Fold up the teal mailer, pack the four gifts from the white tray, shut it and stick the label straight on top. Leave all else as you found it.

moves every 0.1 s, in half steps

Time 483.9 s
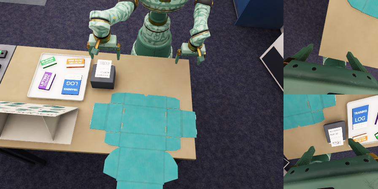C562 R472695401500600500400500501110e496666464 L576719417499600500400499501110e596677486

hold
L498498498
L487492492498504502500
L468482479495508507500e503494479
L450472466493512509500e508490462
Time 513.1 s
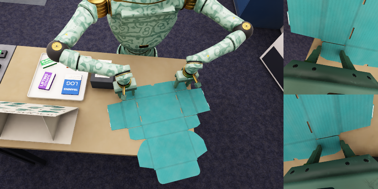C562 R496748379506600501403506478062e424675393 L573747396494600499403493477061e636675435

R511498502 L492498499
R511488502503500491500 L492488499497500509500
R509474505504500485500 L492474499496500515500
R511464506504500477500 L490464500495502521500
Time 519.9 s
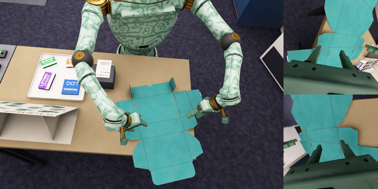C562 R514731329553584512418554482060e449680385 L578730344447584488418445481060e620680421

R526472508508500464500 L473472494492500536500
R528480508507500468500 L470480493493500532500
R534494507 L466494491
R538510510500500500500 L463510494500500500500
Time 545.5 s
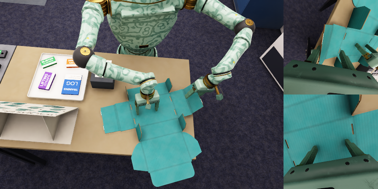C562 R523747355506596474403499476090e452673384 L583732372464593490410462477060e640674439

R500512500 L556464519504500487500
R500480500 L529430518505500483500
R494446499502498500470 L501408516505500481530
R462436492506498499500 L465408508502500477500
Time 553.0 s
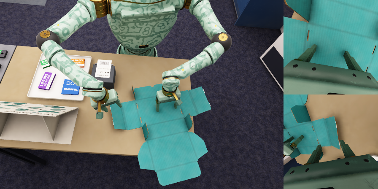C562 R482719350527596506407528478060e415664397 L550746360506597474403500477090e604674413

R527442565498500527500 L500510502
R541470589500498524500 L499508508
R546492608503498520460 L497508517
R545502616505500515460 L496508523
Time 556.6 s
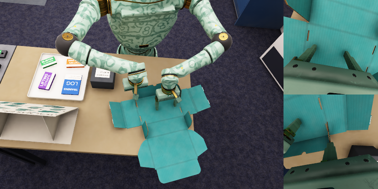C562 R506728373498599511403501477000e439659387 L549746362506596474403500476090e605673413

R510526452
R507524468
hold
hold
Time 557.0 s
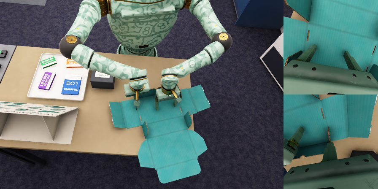C562 R507730368498600510403500477000e442661386 L549746362506596474403500476090e605673413

hold
R494486515502498502500 L500526502
R492460526500498500500 L500522502
R499448506488498498500
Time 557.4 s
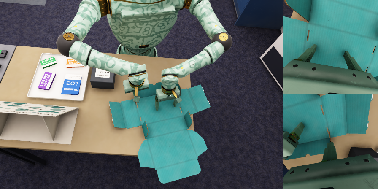C562 R506725371498600508403500476000e440658387 L549746362506596474403500476090e605673413

R508454474477498496500
R520474424477500494500
R530496384481500495500
R534506363483500497500
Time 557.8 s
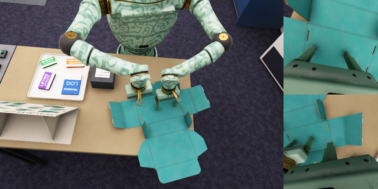C562 R511720353502600493403500475000e443656387 L549746362506596474403500476090e605673413

R534508363483500495500
R534510363483500495500
R532514373483502497500
R526528399
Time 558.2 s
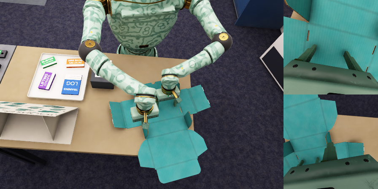C562 R517722328504599483403500476000e460664384 L549746362506596474403500476090e605673413

R520542424496500499500
R513550443500500500500
R510552462
R507546479500500500500
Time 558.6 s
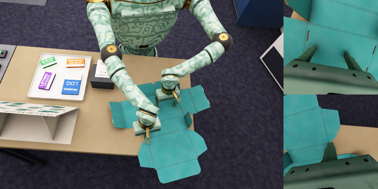C562 R520732316504598483403500476000e480672387 L549746362506596474403500476090e605673413

R502532489e589522534
R502516498e556510523
Re522504509
hold
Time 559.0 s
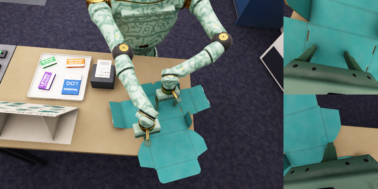C562 R521734315505598483403500476000e492675392 L549746362506596474403500476090e605673413

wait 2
R500502498
hold
R500504498
R498506498
hold
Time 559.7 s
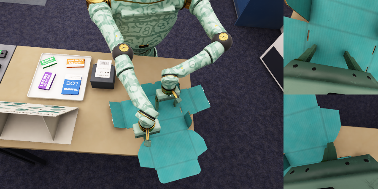C562 R520735315505598483403500476000e492675392 L549746362506596474403500476090e605673413

hold
hold
R502516502e478508487 L502524502
R505526503e465510483 L502526502
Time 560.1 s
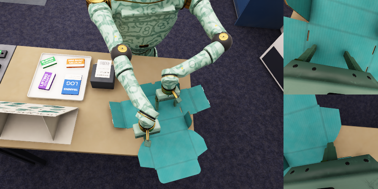C562 R521737316504598483403500476000e491676391 L549746362506596474403500476090e605673413

R501514508e433504472
R500494512e418492471
R495482517498500498500
R495478519
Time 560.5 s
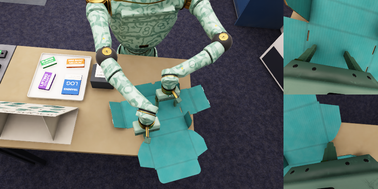C562 R520736319504598482403500476000e475675386 L549746362506596474403500476090e605673413

R496476523498500498500
R494474527496500499500
R489476534496498499500
R490478538498498498500
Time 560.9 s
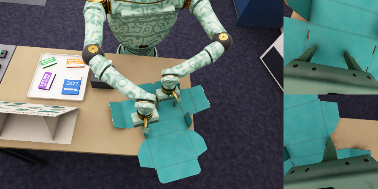C562 R518730326505597478403500475000e462670384 L549746362506596474403500476090e605673413

R489486542498500498500
R489492542498500498500
R489500544498500498500
R489506544496500501500
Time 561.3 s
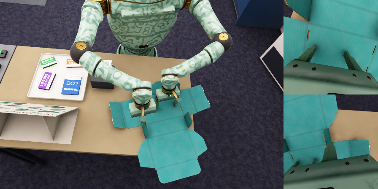C562 R516729336507597475403500475000e451667384 L549746362506596474403500476090e605673413

R491510542498500500500
R492516540498500498500
R495520529
R498520514e496500501
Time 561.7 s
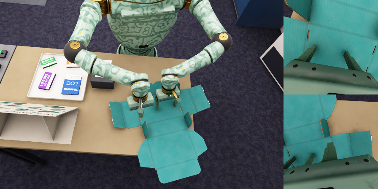C562 R514732343507596473403500475000e445667385 L549746362506596474403500476090e605673413

R503514504
hold
hold
R500502498
L502524502504502499480
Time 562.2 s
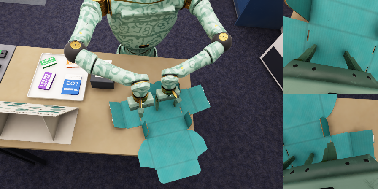C562 R514733344507596473403500475000e445667385 L549746362506596474403500476090e605673413

R500508498 L502496502
R502516498 L504456497e504464499
R502514500 L503418495500504500500
L503406506500510498500
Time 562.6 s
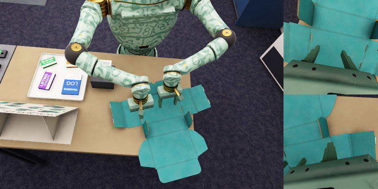C562 R515735343507596474403500475000e445668385 L550735362506597476402500478070e606667413

R498500502 L507424521505534495500
L514444536513564490500
L518456550516584485500
L519462556516590485500
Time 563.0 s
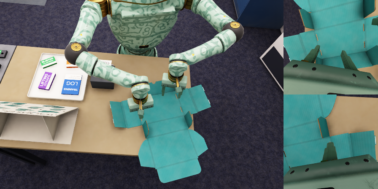C562 R515736343507596474403500475000e445668385 L553723370503598481404508527070e612660417

L524470559518590487500
L528484558518590489500
L532496562519590493500
L537506563519590495500
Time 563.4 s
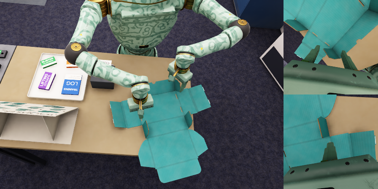C562 R515736343507596474403500475000e445668385 L558720381501600491435507576070e621661422

L535518553516578497500
L528528536514562498500
L520538513510538498500
L513540490504516499500
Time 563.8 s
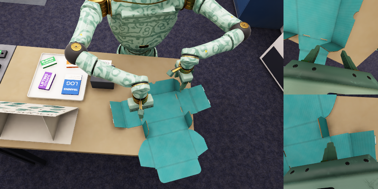C562 R515736343507596474403500475000e445668385 L564726388500600500477500597070e627668425

L508528474
L509510466
L508500464
L508500464
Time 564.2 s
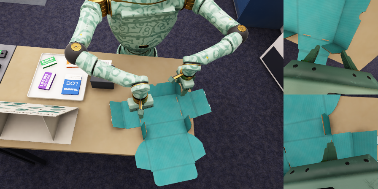C562 R515736343507596473403500475000e445668385 L566729382500600501477499597070e625671424

L508500464
L510504464
L508508464
L508512464
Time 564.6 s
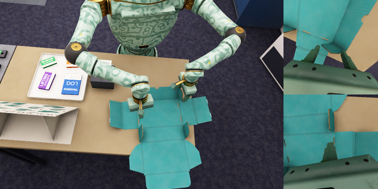C562 R515736343507596473403500475000e445668385 L568729374500600501477499597070e622672422

L507516470
L505520481
L502516489
L501512496
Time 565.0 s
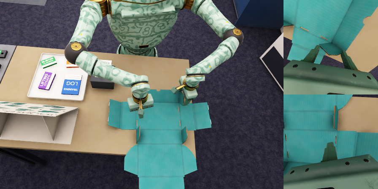C562 R515735344507596473403500475000e445668385 L569731370500600501477499597071e620674421

hold
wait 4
R502498500
hold
hold
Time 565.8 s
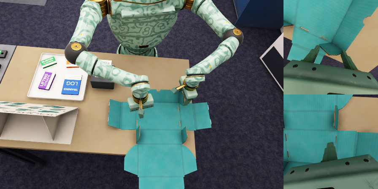C562 R515735344507596473403500475000e445668385 L569731370500600501477499597071e620674421

hold
R498462500509508503500 L502496498498462498500
R497426507517514503540 L502482498498424498500
R496418523521516503540 L500466498498410498500
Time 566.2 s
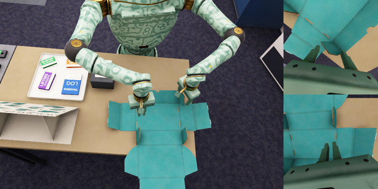C562 R514726344504598480402501482028e446663385 L569729369500600501445499584070e620671420

R489434544521518503531 L498460502498410500500
R483460568519518503500 L498462502498412500500
R487484555512510502500 L500476502500444500500
R494496523506504501500 L500490500500480500500
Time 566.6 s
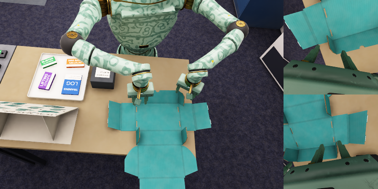C562 R512718355502599490400501491044e444655387 L569723369500600500412500547070e620662421

hold
hold
hold
R494498525504504499500 L498490502500482500500
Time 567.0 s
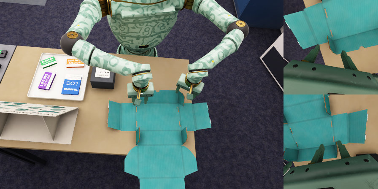C562 R512718355502600491400501492044e444655387 L569723369500600500411500545070e620662421

R488498551506506501500 L499482504498462500474
R481500568511510502500 L495474507498438500500
R482508574514512502500 L495478507500426500500
R490532550510508500500 L494510503500450500500
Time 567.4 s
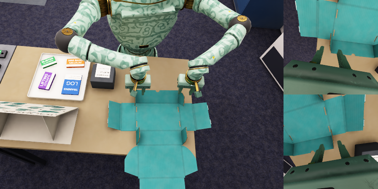C562 R509720369501600499400501499044e440653388 L568719370500600500400500502044e619656421

R495556521 L498548500500480500500
R499568504 L500568502
R500562500 L500568502
R500542502 L498548502
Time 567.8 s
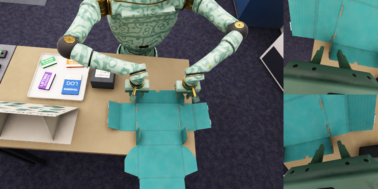C562 R508733370500600500400500500044e440660387 L568732370500600500400500498044e619662420

R500524502 L500526502
L500510502
R500502500 L500504502
hold
hold
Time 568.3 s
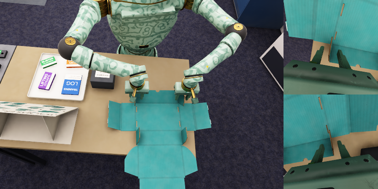C562 R508735370500600500400500500044e440662387 L568735370500600500400500499044e619665420

hold
hold
R498498502
R499498504
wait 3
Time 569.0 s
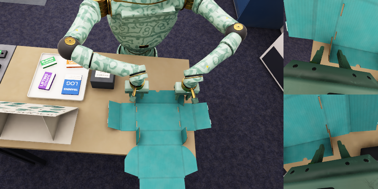C562 R508735370500600500400500500044e440662387 L568735370500600500400500499044e619665420

R495498497 L497498496
R492498491500498500460 L495498495500498500460
R493498493500496500460 L495500497500496500460
R498500498500494500460 L498500500500496500465
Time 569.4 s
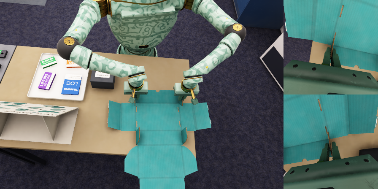C562 R508735369501600500400501498004e439662387 L567735369499600500400499497003e618665419

R500500502500494500490 L500498502500494500500
R494500503500494502500 L509500503
R493498509500492502500 L505500517499496496500
R492498515500490502500 L502500538499494496500
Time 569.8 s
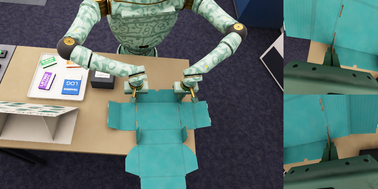C562 R508735369501600500400501496003e439663387 L566735371498600500400498494002e619664420

R491498520500484502500 L501498555499488496500
R489498522500478502500 L498498563499482496500
R490500526498474502500 L495498570501480496500
R492500528499474504500 L495500572502480498500
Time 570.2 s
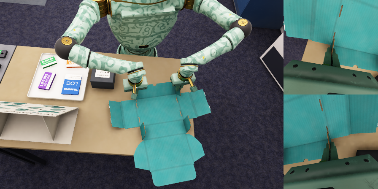C562 R507735374502600500401502484002e437663387 L565734383499600499402499481002e623661423

R497500531501480504500 L500500565502486498500
R499500533500488502500 L506500552502494498500
R497500521 L507498529
R495498509500496502540 L506500513501502496540
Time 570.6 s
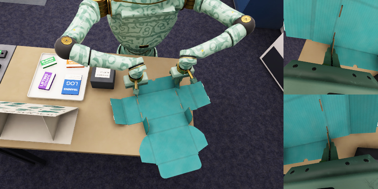C562 R507735380501600500403501476002e437663387 L564734394499600499404498473005e627659426

R494500501501496504540 L505500503501502496540
R498498500500498502540 L502500502502502498524
hold
R500492502 L500492502500500500500
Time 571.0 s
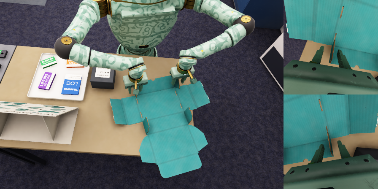C562 R507735380500600500403500475044e437663387 L565734394500600500404500474044e627659426

R500460502 L498456500
R502428500498500500500 L501422496
R519424491494500499500 L509424468496500499500
R541446477488500498500 L518450434491500497500
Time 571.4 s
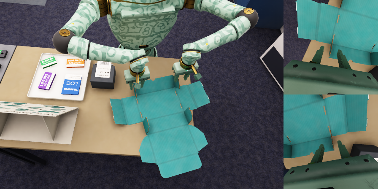C562 R509722378501600497403500475044e437655388 L566721390500600498404500474044e627652428

R569474460481500495500 L528482396489500496500
R589492449477500494540 L534496373485500496460
R591506447474500492540 L537504366483500495460
R581516452474500492531 L539504364483500495461
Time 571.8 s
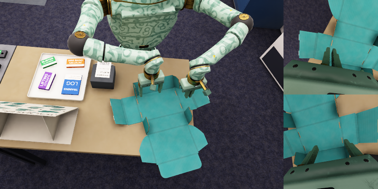C562 R527721367505598480403500475087e452654386 L573720363503599488404500473000e621655423

R552542469483500495500 L536512371485500496500
R526568486 L533522379487500496500
R511584494 L526542399
R504582497 L518556426498500500500
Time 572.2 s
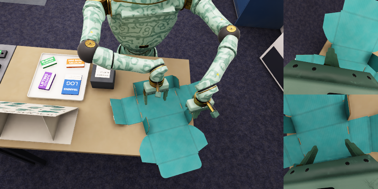C562 R532733364506597476403500475090e459663384 L579725341505598483404500473000e609664415

R500560502 L511546456500500500500
R498532502 L507524479
L503506493
hold
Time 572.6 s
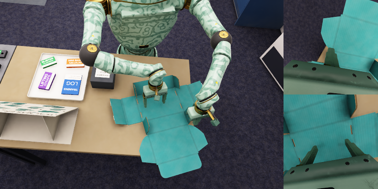C562 R533741364506597475403500475090e460668384 L581732335505599483404500473000e602669412

hold
R496516503
R494532503
R496532501
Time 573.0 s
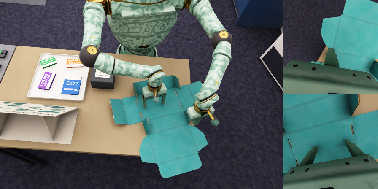C562 R532746364506597475403500475090e460670384 L581732335505598483404500473000e603669412

R498522500 L498504500
R500516502 L498522502
R500520502 L497540505
L496532511
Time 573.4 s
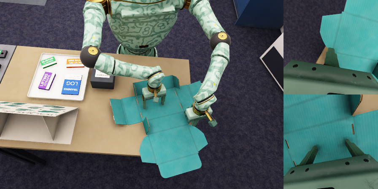C562 R532747364506596474403499475090e460672384 L580737336505598483404500473000e602672412

L495508517
L495490521498500500500
L495482521
R500520502 L495478519498500500500
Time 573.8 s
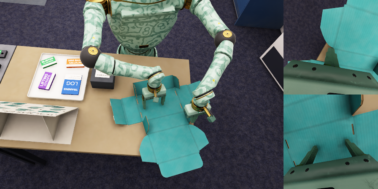C562 R532747364506596474403499475090e460672384 L579735340505598481404500473000e608670414

L493478521
L490476528498500498500e524470512
L488478536498502498500
L489482542498502500500
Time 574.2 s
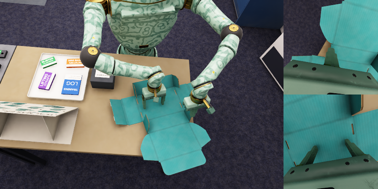C562 R532747364506597475403499474090e460672384 L578729344506597478404500474000e613664417

L487492547500500500500
L485498547500500500500
L484506549500500500500
R500520498500500498500 L486514551500500500500
